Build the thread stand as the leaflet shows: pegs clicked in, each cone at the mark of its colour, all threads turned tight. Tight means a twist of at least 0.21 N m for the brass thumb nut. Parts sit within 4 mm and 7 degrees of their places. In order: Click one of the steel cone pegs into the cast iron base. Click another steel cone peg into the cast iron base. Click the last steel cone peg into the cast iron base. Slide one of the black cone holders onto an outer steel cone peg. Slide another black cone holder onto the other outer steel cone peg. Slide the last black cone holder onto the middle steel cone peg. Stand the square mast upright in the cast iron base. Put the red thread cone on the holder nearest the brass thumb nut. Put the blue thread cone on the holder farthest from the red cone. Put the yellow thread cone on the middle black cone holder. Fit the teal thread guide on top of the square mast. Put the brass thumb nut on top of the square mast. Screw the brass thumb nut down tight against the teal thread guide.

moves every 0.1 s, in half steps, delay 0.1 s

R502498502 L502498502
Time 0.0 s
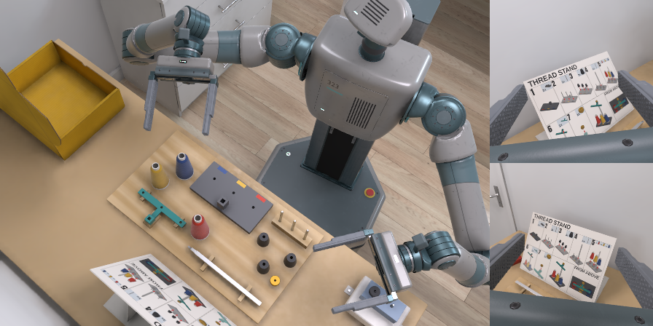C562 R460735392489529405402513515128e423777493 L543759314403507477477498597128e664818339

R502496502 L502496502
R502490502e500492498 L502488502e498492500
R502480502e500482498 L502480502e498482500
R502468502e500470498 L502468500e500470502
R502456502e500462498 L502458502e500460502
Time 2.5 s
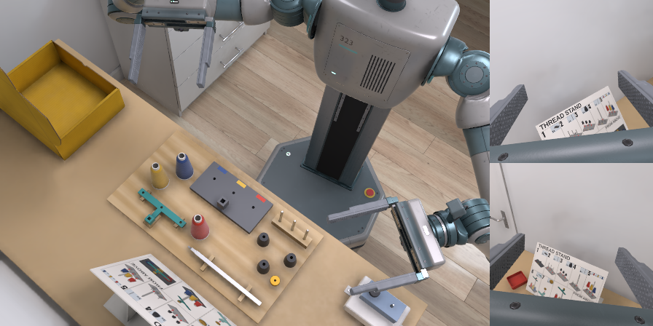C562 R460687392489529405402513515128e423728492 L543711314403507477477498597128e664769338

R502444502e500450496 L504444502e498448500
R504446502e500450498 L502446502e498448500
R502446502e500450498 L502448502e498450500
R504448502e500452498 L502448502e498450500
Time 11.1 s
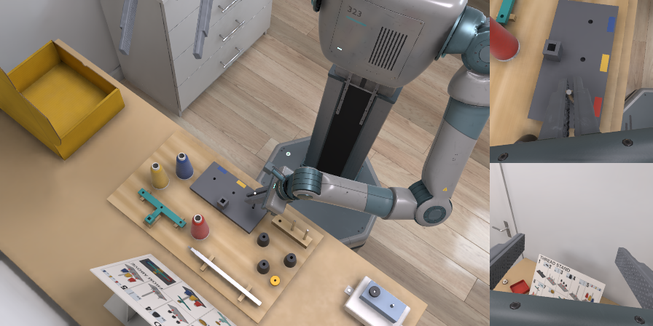C562 R460668393489529405402513515128e423709493 L505828391447583519533500594007e624789373

L500508500
L502510500
L502510500
L502510500
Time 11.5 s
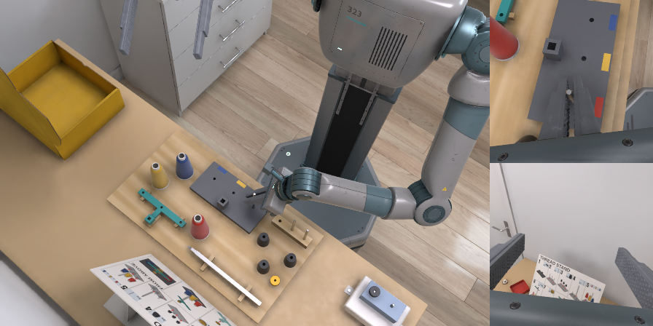C562 R460668392489529405402513515128e423709493 L504830391447583518533500594007e623790374

L504510502
L504512502
L502512502
L502514502
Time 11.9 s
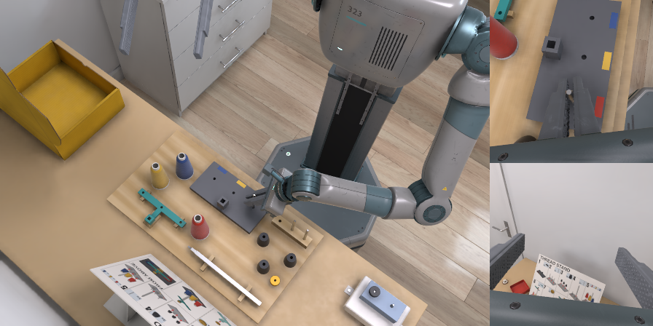C562 R460668393489529405402513515128e423709493 L504831391447583518533501594007e624790374

L502516502
L502518502
L502518502
L504520502
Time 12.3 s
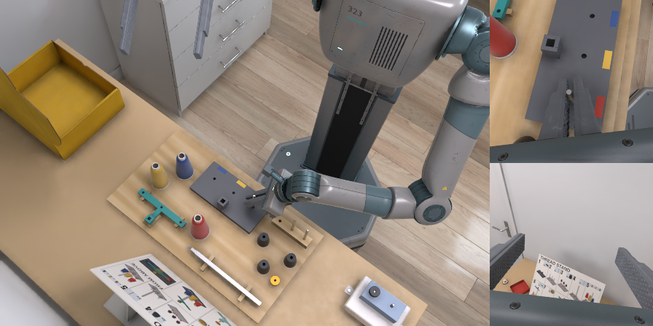C562 R460667393489529405402513515128e423709493 L504833391447583518533501594007e624790375

hold
hold
hold
L502510502500500498521
R502498500 L504498502
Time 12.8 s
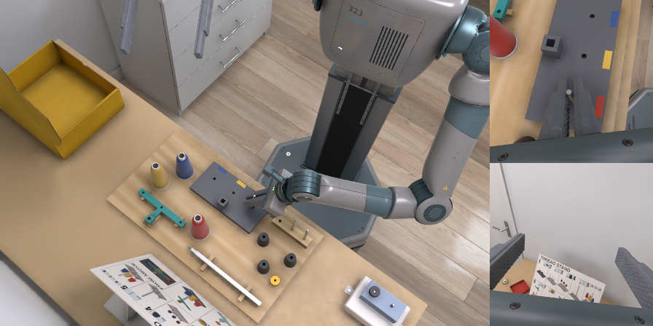C562 R460667393489529405402513515128e423709493 L504833391447583518533501594007e624790375

L506480500
L518460495
L536446489
L551432480500504502500
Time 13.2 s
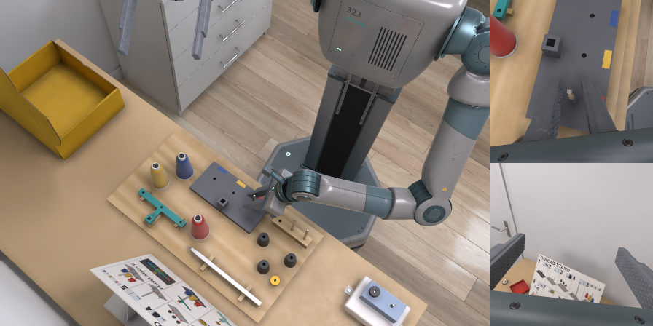C562 R460668392489529405402513515128e423709493 L505831391448583518533500594028e624790374

L569428465500512500500
L582434455502520500500
L592448443502526500500
L598462436502530500500
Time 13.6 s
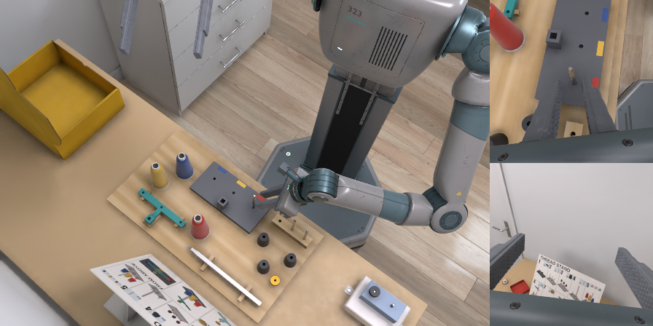C562 R460667393489529405402513515128e423709493 L515820386449583521538501592028e632785366

L600470430500530500500
L600476430500530500500e580446449
L596484432502528500500e575452461
L586492439502524498500
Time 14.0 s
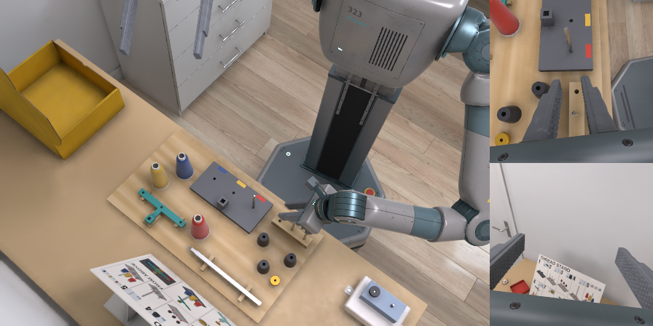C562 R460667392489529405402513515128e423709493 L534814373453583530555501583028e651774354

L559506458
L531518481
L510518498500502500500
hold
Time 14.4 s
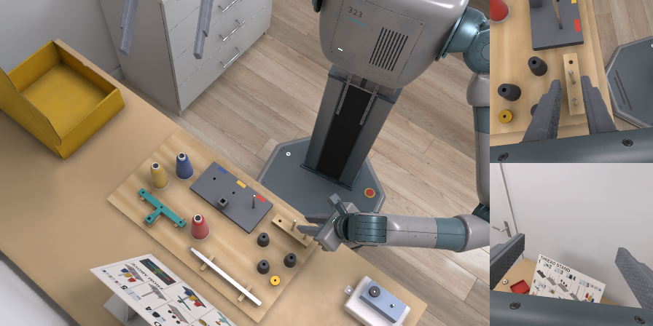C562 R460667392489529405402513515128e423709493 L543815366457583535562499578028e656771352

hold
hold
hold
L496510504
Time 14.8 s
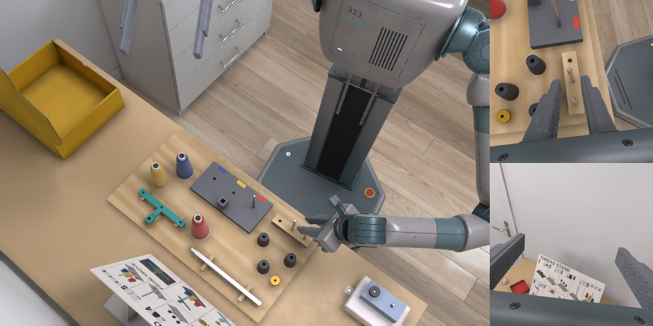C562 R460667393489529405402513515128e423709493 L543816367457583535562499578028e657771353

L488524510
L477548521
L467564529500500502500
L465572531
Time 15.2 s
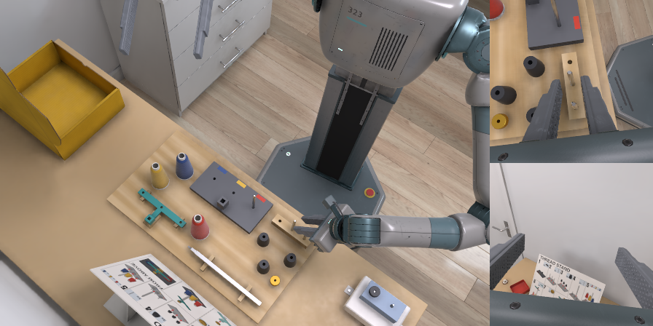C562 R460667392489529405402513515128e423709493 L541821369457583535562499578028e655773354

L467568531
L475552525
L483536517
L492520508
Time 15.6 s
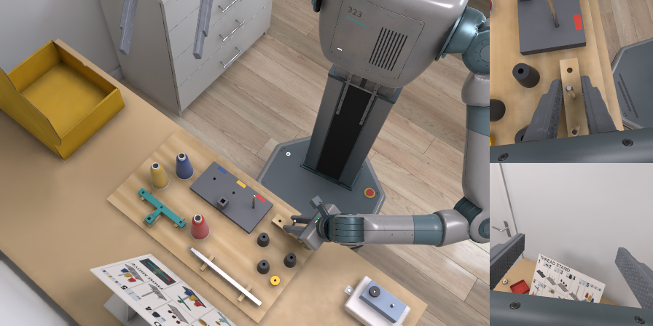C562 R460668393489529405402513515128e423709493 L535832373456583535562500578028e649778359

hold
hold
hold
L502498502500500500472
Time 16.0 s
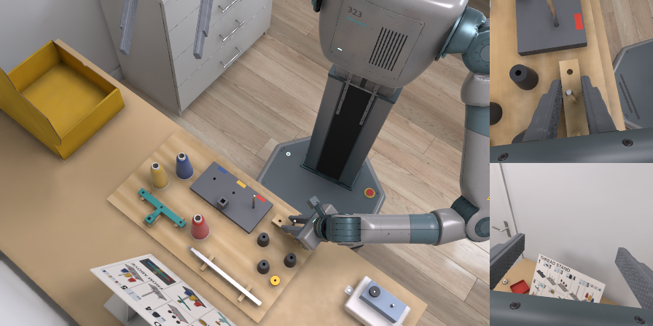C562 R460668392489529405402513515128e423709493 L534834374456583535562500578028e648780360

hold
hold
hold
L502496500
L502484500
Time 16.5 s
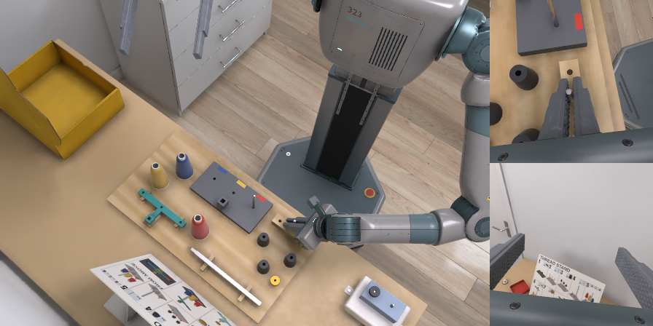C562 R460668392489529405402513515128e423709493 L534834374456583535562500578006e648780360

L502468500
L500448498
L492434496
L468422487500498500500
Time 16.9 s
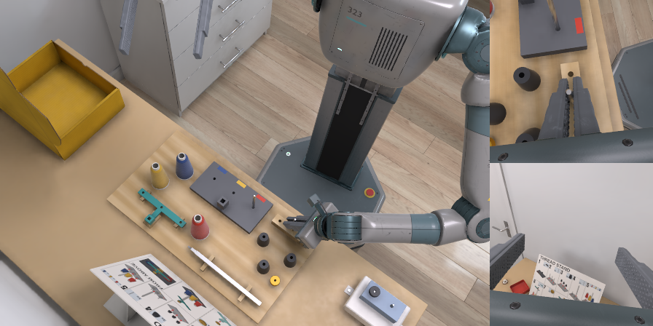C562 R460668392489529405402513515128e423709493 L534830374456583535562500578006e648778359

L441416480500496500500
L415420477500492500500
L399430480500492500500
L390444498500492500500
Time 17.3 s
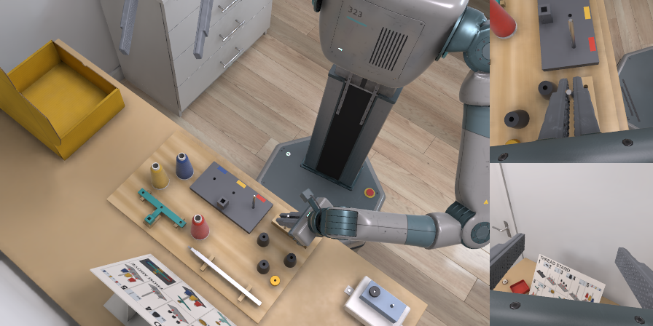C562 R460667392489529405402513515128e423709493 L525817371456583534561499580006e639775353

L387458520498492502500
L390476546498490502500e389506524
L396490564498490502500e395514538
L409510581500490502500
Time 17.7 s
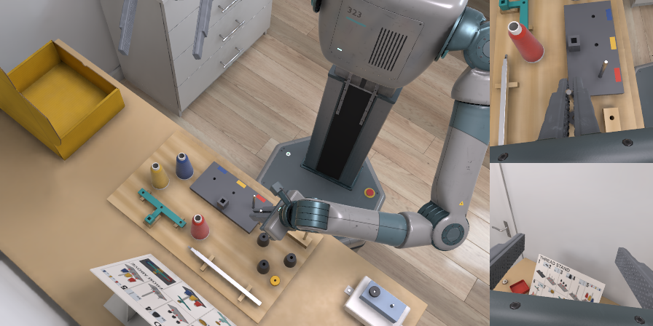C562 R460668392489529405402513515128e423709493 L506809372454583532557500582006e620773352

L423526593500490502500
L448544600500490502500
L470558601500492500500
L489568596500492500500
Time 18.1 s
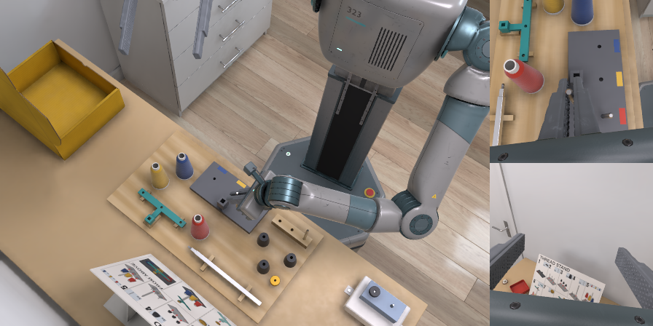C562 R460668393489529405402513515128e423709492 L491813387452583529552500586007e606777362

L499570586
L504562562500496502500
L503548538
L505528516500498500500
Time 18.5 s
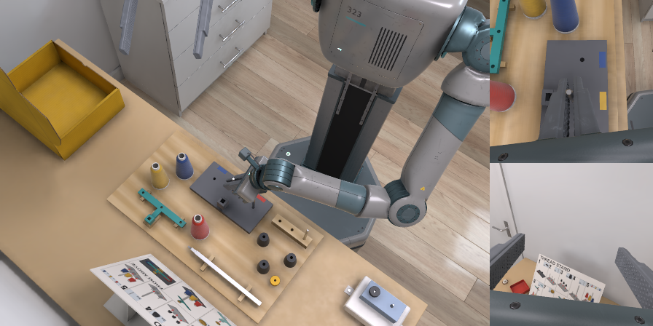C562 R460668393489529405402513515128e423709492 L489825402451583527549500587006e605785372

L504512506
hold
hold
hold
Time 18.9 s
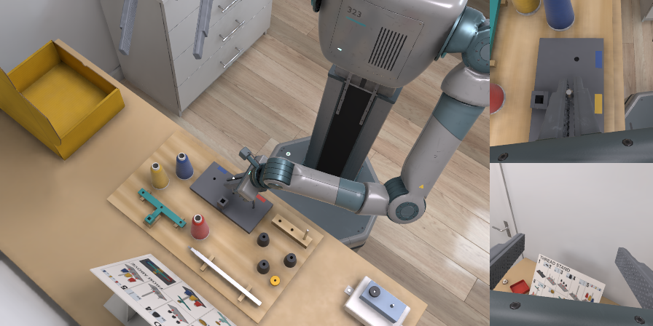C562 R460668392489529405402513515128e423709492 L489829404451583527548500588007e606786374

L502498500
L502500500
L502502500
L502506500
L502508502
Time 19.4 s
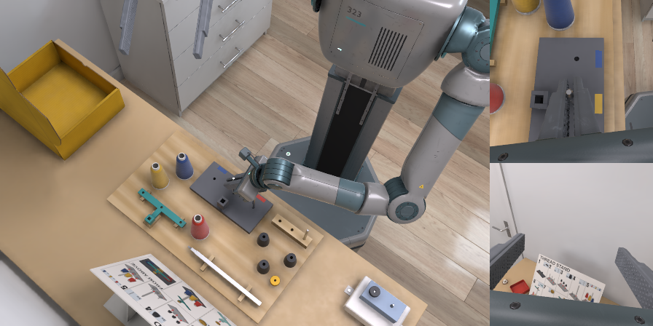C562 R460668393489529405402513515128e423709492 L489829404451583527548500588007e606786374

L502510502
L502510502
L504510500
L504512500
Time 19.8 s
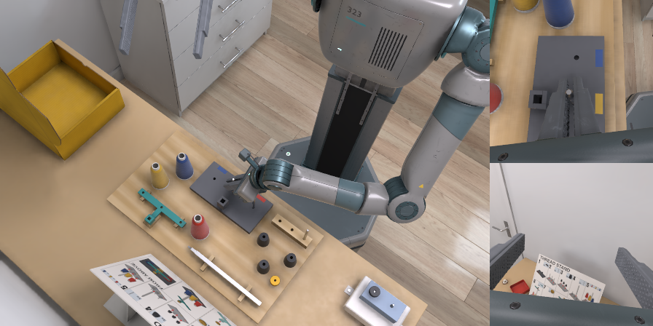C562 R460668393489529405402513515128e423709492 L489831404451583527548500588007e606787375

L504512500
L504514502500500500500
L504516502
L504518502
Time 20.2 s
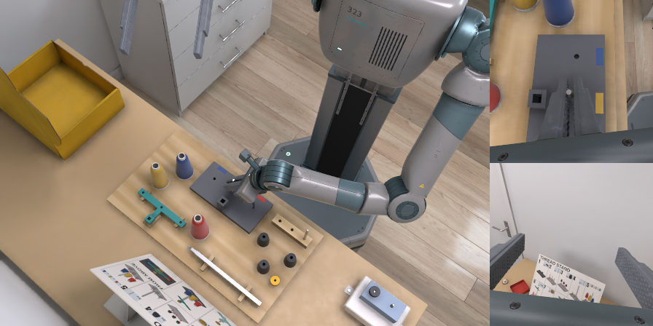C562 R460667393489529405402513515128e423709492 L489832404451583527548500588007e606787375

L502520502
L502518502
hold
L504518502
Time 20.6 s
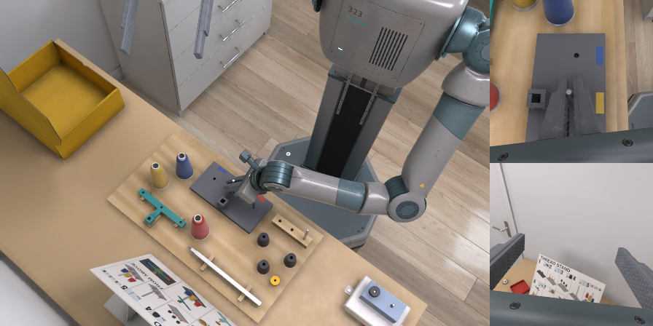C562 R460667393489529405402513515128e423709492 L489833404451583527548500588007e606787375

hold
hold
L502508500500500500521
L504498500
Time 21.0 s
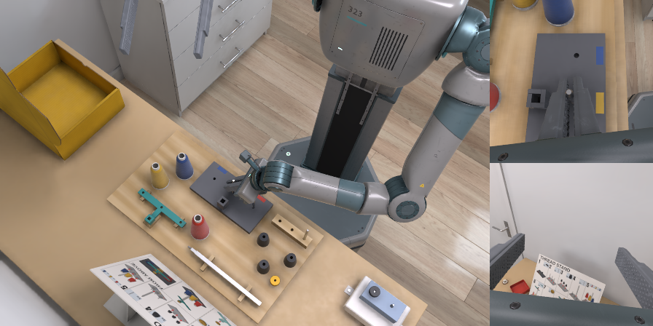C562 R460668393489529405402513515128e423709493 L489833404451583527548500588007e606787375

L510482496
L520454491e512494488
L537432481500498500500e523490477
L551412474500496500500
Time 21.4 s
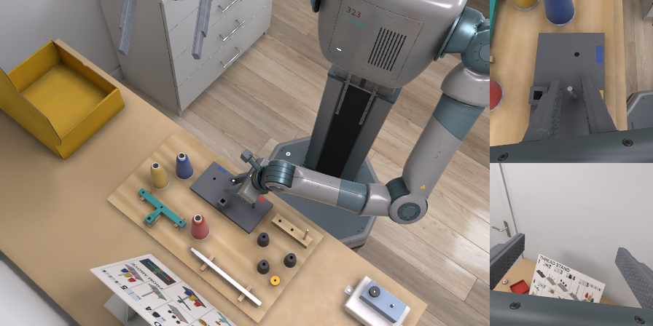C562 R460668392489529405402513515128e423709492 L491830403451583527548500588028e608787374

L563404464500492500500
L574412455500488500500
L592438445502484500500
L608464434502482500500
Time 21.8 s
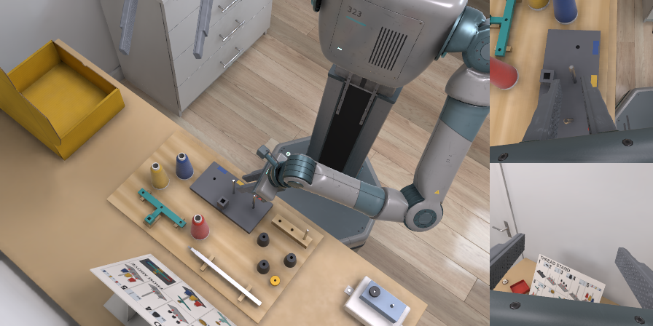C562 R460668392489529405402513515128e423709493 L502815397449583524543500590028e615785368

L617484428502480498500
L621494426500480498500
L621498426500480498500
L621498426500480500500
